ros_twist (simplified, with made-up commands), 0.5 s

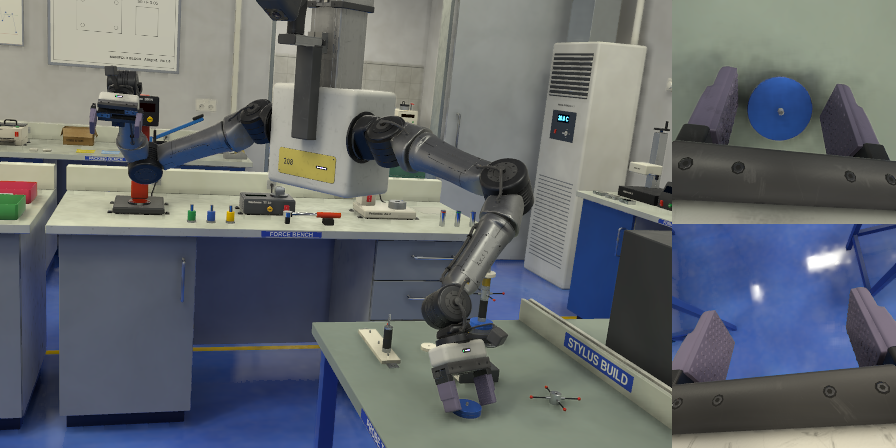R 504 -256 1203, 52 64 -57, 79 -61 4, 94. L 394 731 822, 18 52 -84, 94 -34 0, 69. Base. Camera 1478 1315 1384, -74 -64 -21, -66 75 8

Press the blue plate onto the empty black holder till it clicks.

right_twist: {linear: {x: 0.000, y: 0.000, z: 0.000}, angular: {x: 0.00, y: 0.00, z: 0.00}}
right_gripper: {position: 0.094}
left_twist: {linear: {x: 0.000, y: 0.000, z: -0.001}, angular: {x: 0.00, y: 0.00, z: 0.00}}
left_gripper: {position: 0.031}
cmd_vel: {linear: {x: 0.000, y: 0.000}, angular: {z: 0.000}}
